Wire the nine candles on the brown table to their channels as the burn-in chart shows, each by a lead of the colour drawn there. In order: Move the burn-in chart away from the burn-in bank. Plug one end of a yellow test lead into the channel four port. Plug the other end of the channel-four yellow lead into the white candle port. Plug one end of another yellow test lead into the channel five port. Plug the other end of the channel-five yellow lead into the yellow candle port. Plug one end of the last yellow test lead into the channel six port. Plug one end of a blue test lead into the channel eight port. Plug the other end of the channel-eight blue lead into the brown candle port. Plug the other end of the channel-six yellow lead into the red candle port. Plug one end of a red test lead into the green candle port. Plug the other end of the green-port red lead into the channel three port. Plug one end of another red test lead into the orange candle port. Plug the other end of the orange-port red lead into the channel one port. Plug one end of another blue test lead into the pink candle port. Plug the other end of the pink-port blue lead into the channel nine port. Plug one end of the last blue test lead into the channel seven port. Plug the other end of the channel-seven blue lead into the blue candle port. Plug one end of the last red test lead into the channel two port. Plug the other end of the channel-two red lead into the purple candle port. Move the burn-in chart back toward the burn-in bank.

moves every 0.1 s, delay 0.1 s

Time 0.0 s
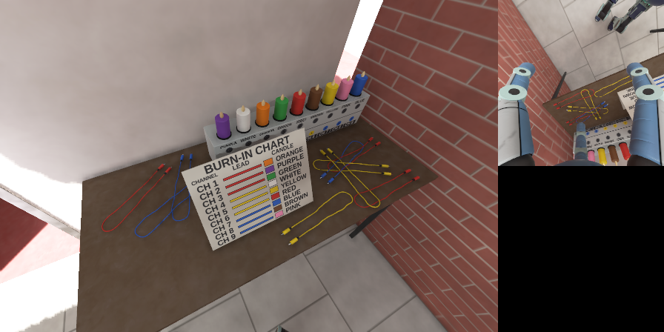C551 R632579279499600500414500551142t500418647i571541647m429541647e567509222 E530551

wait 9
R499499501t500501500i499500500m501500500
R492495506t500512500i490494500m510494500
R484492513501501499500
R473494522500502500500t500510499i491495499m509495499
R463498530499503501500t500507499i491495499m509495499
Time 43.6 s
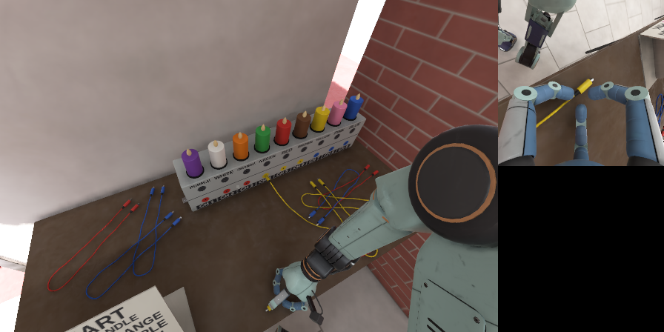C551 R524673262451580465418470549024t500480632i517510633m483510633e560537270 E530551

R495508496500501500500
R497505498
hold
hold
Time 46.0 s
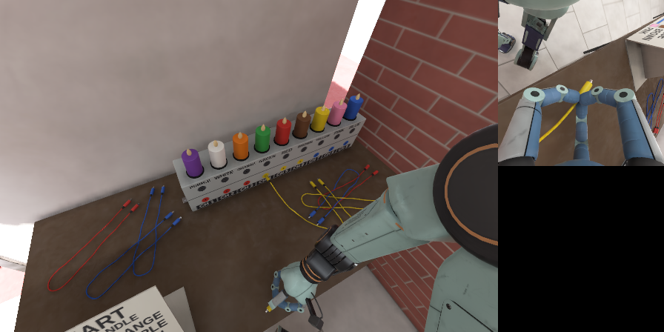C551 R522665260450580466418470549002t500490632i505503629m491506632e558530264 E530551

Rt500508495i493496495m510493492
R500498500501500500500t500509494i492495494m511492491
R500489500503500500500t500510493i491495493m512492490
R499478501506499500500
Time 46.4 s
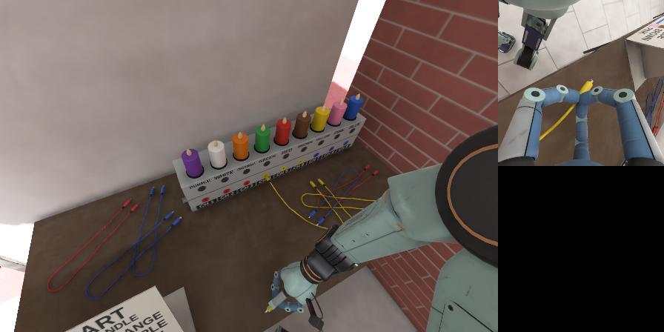C551 R522664260450580467418470549001t500490632i505503630m491506632e558529263 E530551

R498466503511499500500t500511493i490494492m513491489
R496457507514499500500t500511492i489494491m514491488
R492452515517499498500t500512492i489493491m515490487
R488452525518502496500t500512491i488493490m516489486
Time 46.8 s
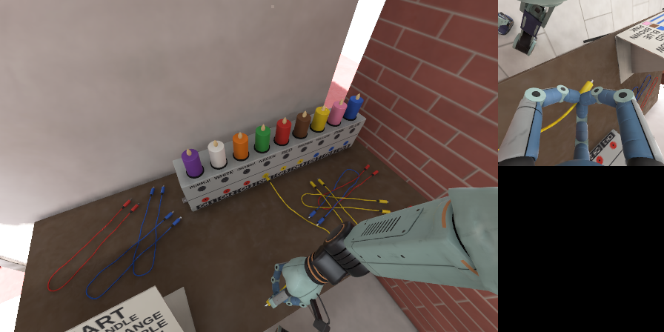C551 R521648263452585481417462542001t500491632i504503630m491507633e557517246 E530551

R484462533514510493500t500513490i487492489
R483475536509519491500m517488484
R483485536505525493500t500514489i486491487
R485491533503527496500i485491487m518488483
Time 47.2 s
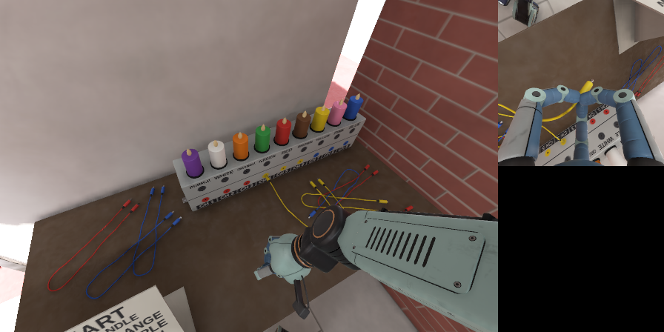C551 R515634278462592506421464550001t500491633i504503630m491507633e554508224 E530551

R487496529502528499500t500515488i485491486m519488482
R488499527502528501500i484490485m520487481
R489501525502528503500t500516487m520487480
R489502525503527505500i483490484m521487479
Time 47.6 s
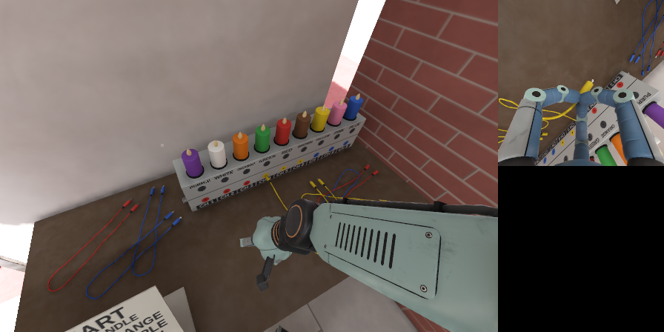C551 R509633291469592523447464577001t500491633i504503630m491506633e552508225 E530551

R489503524504527507500
R489505523505526508500t500517486i482489483m522486478
R489505522508525509500
R490506521509524510500
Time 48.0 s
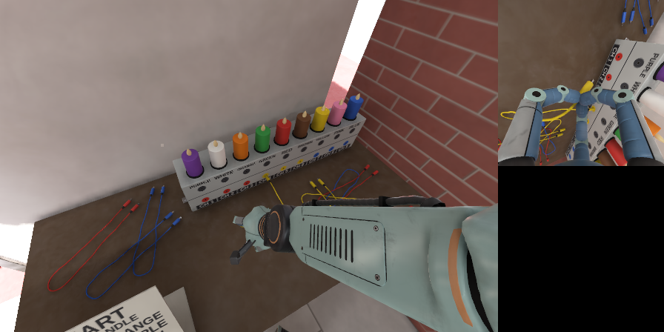C551 R505635302472587540485455588001t500491633i504503630m492506633e549510231 E530551

R489506522506524512500
R488507524504524514500
R489509525502523516500
R488510526501522517500
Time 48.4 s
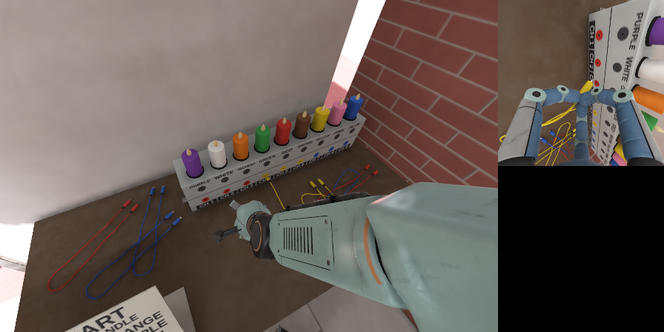C551 R500637313475579556525449582001t500491633i504503630m492506634e543514239 E530551

R487511528501521518500
R486512530501519519500
R485514533501514516500
R484515535502510512500
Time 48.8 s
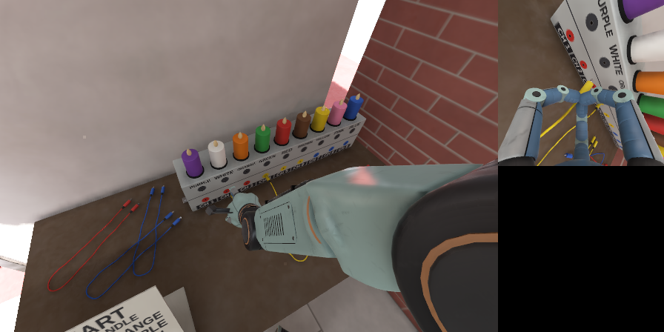C551 R494642326473571565560460569001t500491633i504503630m492506634e537520250 E530551

R487512529502505507500
R491508520
R496504510501500500500t500517487i483490484m520487479
R499502503t500515489i485491487m519488482
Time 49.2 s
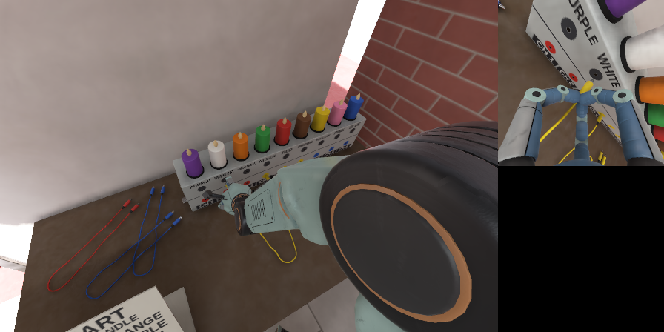C551 R489646337471568568567464565001t500491633i504503630m492506634e532528260 E530551

R500500500501500500500t500513490i487492489m517489485
hold
hold
R499501504500501499500
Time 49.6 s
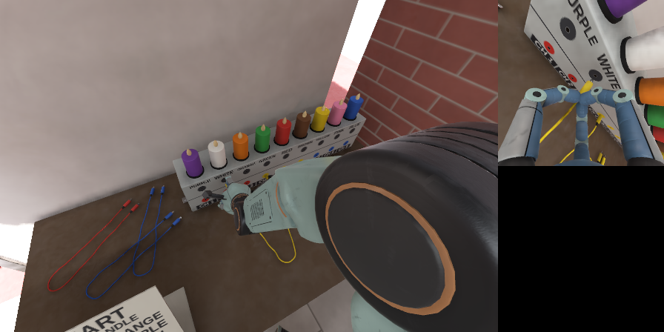C551 R489647338471567568567463564001t500491633i504503631m492507634e532529260 E530551

R498502507499501499500
R497501507
R498500506
R498500505
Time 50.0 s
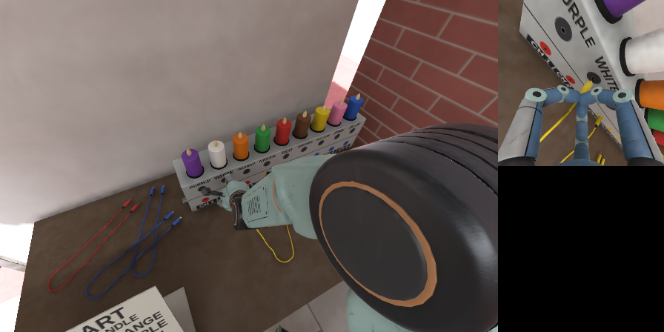C551 R488647340472568568568463564001t500491633i504503631m492507634e531530261 E530551

R497500505
R497500506t500514489i486491487m518488483
R496500508t500516487i484490485m520487480
R496500510t500517486i482489483m521486478
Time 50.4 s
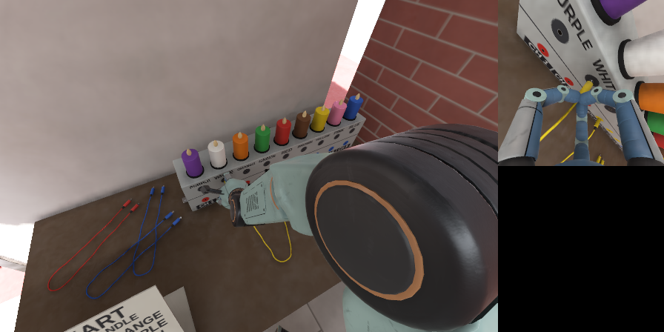C551 R487647342472568568568464564001t500491633i504503631m491506634e531530262 E530551

R495499511t500518485i482489482m522486477
R496499510501500500500
hold
R499500504
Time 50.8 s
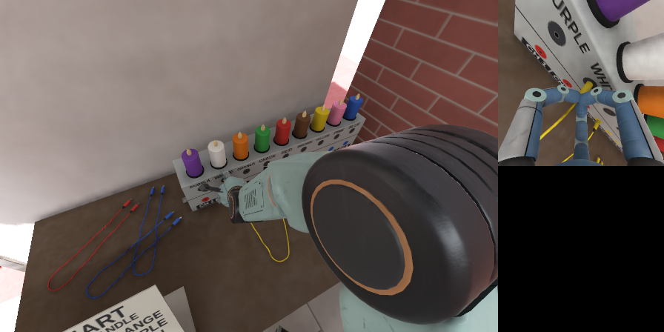C551 R486647343472568568567463564000t500491633i504503630m491506634e530531263 E530551

R500500501
R501500499
R502500498
Rt500517486i484490484m521487479
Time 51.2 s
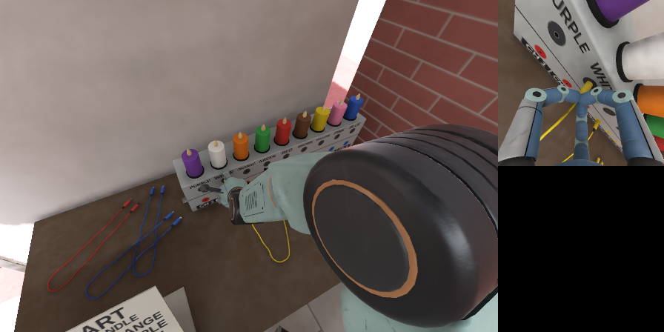C551 R487647343472568568567463564000t500491633i504503630m491506634e530531262 E530551

Ri483489483m522486478
R501500498t500518485i482489482m523486477
hold
Rm522486477
R500500499t500512489i488492488m516489483
Rt500499497i502500497m503497493
